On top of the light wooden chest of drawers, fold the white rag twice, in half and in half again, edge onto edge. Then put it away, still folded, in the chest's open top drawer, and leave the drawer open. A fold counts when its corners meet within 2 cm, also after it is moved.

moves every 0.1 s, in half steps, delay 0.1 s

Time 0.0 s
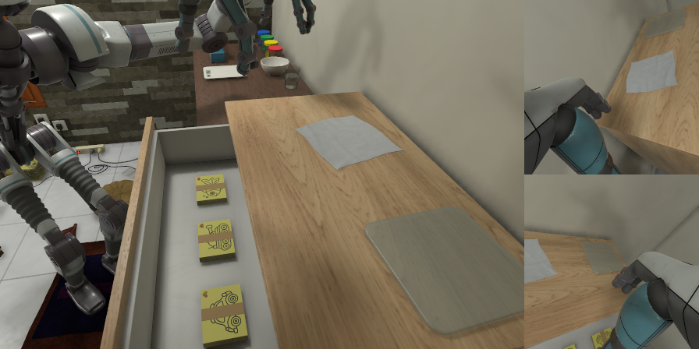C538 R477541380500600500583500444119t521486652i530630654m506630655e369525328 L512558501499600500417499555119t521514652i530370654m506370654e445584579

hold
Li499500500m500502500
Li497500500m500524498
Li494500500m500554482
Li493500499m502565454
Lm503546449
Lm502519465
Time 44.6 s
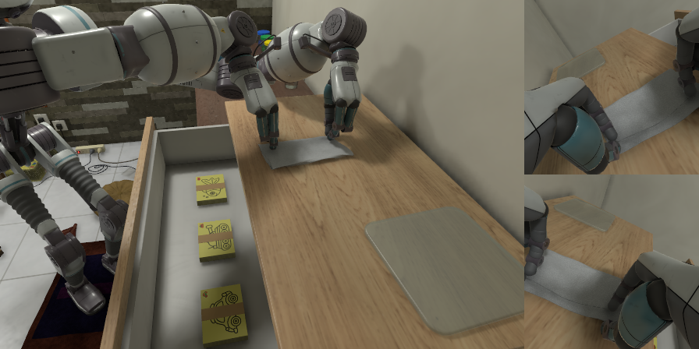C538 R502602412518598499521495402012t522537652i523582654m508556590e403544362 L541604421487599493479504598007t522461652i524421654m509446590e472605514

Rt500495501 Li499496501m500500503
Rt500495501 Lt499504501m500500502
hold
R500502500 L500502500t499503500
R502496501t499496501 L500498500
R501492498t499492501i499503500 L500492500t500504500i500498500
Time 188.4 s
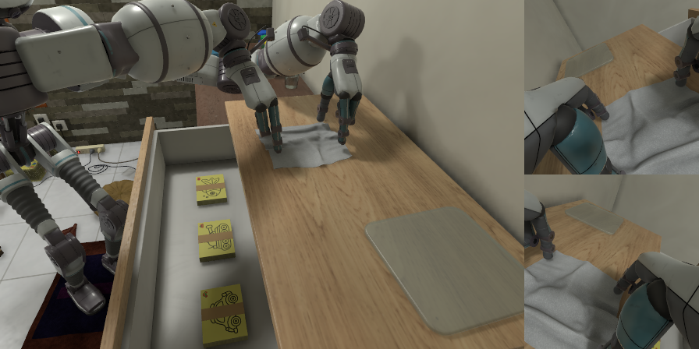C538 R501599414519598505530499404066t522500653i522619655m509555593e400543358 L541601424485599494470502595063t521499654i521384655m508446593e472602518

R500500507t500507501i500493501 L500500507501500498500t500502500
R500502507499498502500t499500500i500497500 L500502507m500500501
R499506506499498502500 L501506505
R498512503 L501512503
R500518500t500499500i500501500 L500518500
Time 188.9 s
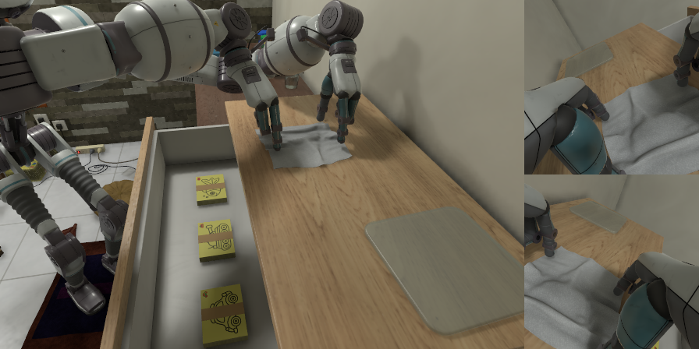C538 R501600415517598505532499405064t521501653i522615654m509555593e401544359 L541602426486599494470501595065t521500654i521384655m508446593e471603520

R501518498e502502501 L501516498e498502508
R500514500t500499500i500502500 L500512500t500503500i500497500
Rt500497500i500503500 L501506503
R499506502i500502500 L501506503t500503500
R500506504t500495500i500504500 L501508503t500505500i500498500
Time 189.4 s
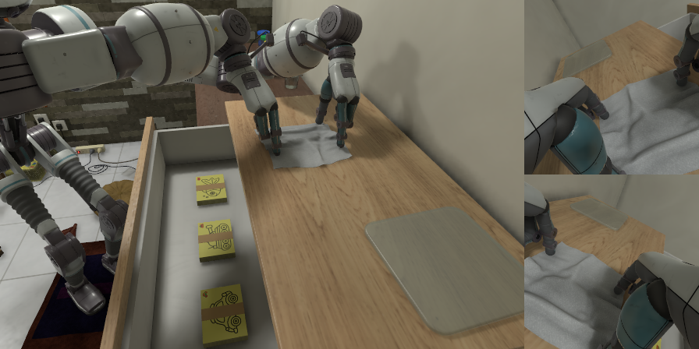C538 R501602415517598505532499405067t521499653i522618654m509555593e401544359 L541604426486599494470501595069t522502654i521381655m508446593e471603521

R500506507i500501500 L501508505t499505500i500497500
R500506507497500501500t500493499i500504500 L500508507498502499500t499507499i500496500
R499506506t500495499i500502500 L500508507t499505499
R499506506t500493499i500504500 L500508507t499506498i500497499
R500506507t499494499i500503500 L500508507
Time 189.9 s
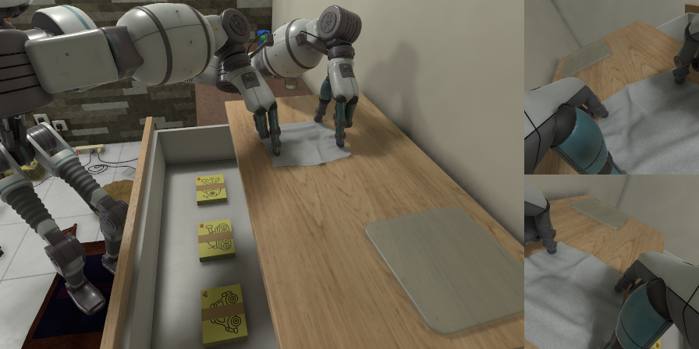C538 R500603417517598505532499405078t523491653i521623654m509555593e402544360 L541604427486599495471501596080t522511653i521377655m508446593e471603522

hold
R500506504 L501506505
Rt498500500 Lt499499500
Rt498501500
Ri500502499 Lt499498500
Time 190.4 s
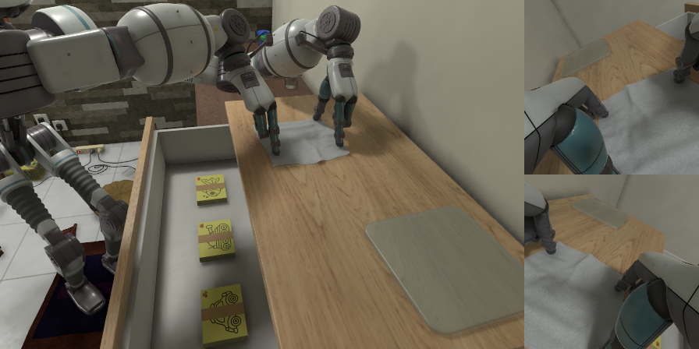C538 R500603418517598505531499405082t523487652i521624655m509555593e402544360 L540604428486599495471501596082t522514652i521377655m508446593e470604523

Rt497502500 Lt499497501
R502504501t497503500i500503499 Lt499496501
R502500501t497504501 L503502499
R502496501t498506502i500501500 L503496499t499492502i500501500
R501488498t500509502i500496500 L501490498t499490502i500504500
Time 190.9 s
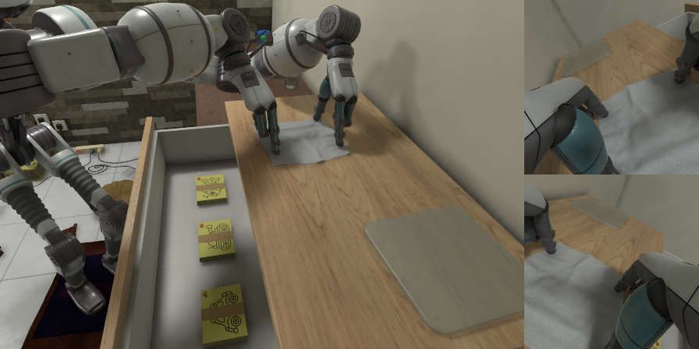C538 R500602418517598504531499405078t521490653i522623655m509555593e402544361 L541604428486599495471501596079t522511652i521378655m508446593e470603523

R501484498500500500500t501511501i500492500 L500484500t500489501i500507500
R501486498t501510500i500490500 L499486497500502500500t500489500i500506499
R501492498500502500500t500508499i500491499 L502492497t500491499
R500498496t500508499i500490499 L503498495t500491500i500505499
R500500496500502500500t500509500i500490500 L505500496t500490500i500507500
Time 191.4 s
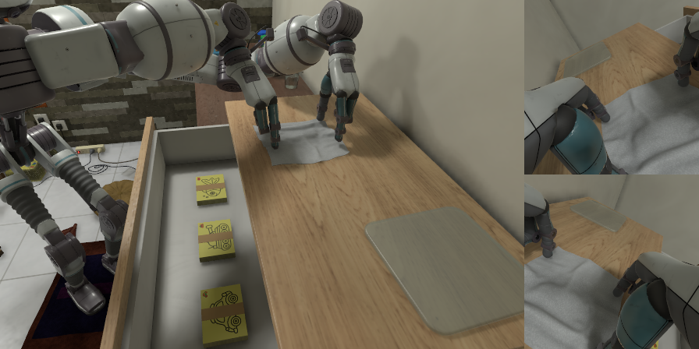C538 R501600417517598504531499405055t522506653i522608654m509555593e402543361 L541601428486599494472501596056t521494653i521389655m508446593e471602521

R500500496500502500500t500510500i500490500 L503500495t500489500i500509500
R502498497500502500500t500510500i500494500 L502498497498502499500t500490500i500510500
R502500497500502500500t500508500i500495500 L502498497t500497500i500509500
R503500495498502499500t500510499i501487499m500500499 L503500495t500498500i500503500
R501500494498502499500t500498500i500499500m500500501 L503500495t500501500i500501500
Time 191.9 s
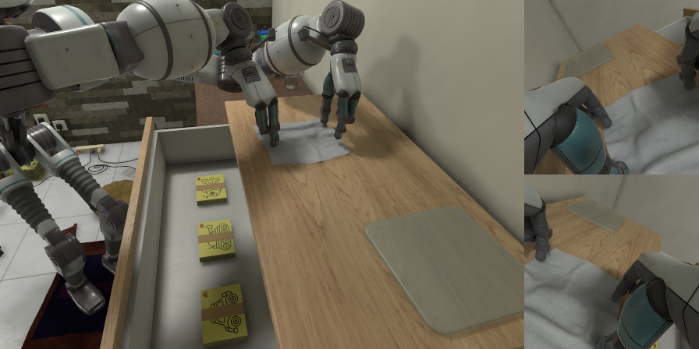C538 R501600416517598504529499404037t522519653i522597654m509555593e402543361 L542601427487599494473502596039t521483653i521402655m508446593e471602520

R500498496500502500500t500499500i500502500 L503500495t501487498i502514498m500500497
R500498496500502500500m500500501 L503498495500502500500t500500499i500502500m500500499
R502498497500502500500t500501500 Lt500496500i500503500
R502500497500502500500 L502500497t499504501i499494500
R501500498 Lm500500501
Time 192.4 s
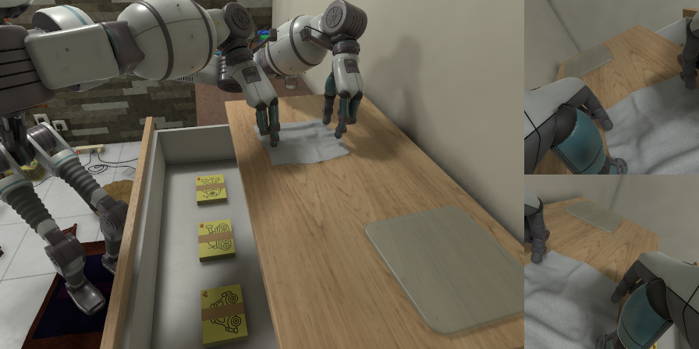C538 R501599415517598503527498404036t521519653i522596654m509555593e402543361 L542601425486599494474502596031t522478653i522407655m508446592e472601519

hold
R500500500 L500500500
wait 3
R501504503 L496504502
R501508503500498500500 L495508504500498500500
R502512504500496500500 L494512506
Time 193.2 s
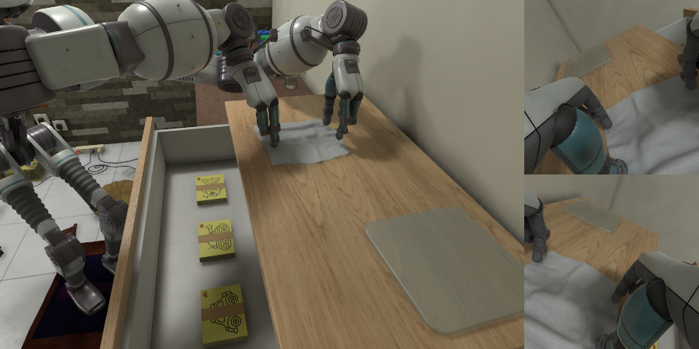C538 R501600415517598503527498404035t522519653i522596654m509555593e402544361 L542601425486599494473502596035t521480653i522404654m508446593e472602519

R502514501500496500500e500498500 L495514504
R500512500 L497512501
R500508500 L500508500
hold
Ri499500500 Lt501501500
